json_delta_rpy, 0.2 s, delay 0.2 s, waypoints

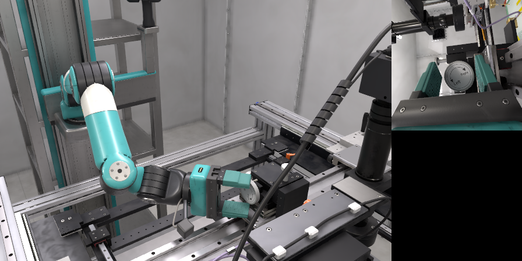R 917 15 1288, 72 69 2, 4 -1 -100, 59. Camera 1342 -365 1726, -75 48 -46, 54 84 -1

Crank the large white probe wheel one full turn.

{"arm": {"position": {"x": -0.2, "y": 2.9, "z": 0.9}, "rotation": {"roll": 0.3, "pitch": -7.9, "yaw": 1.2}, "grip": 0.51}}
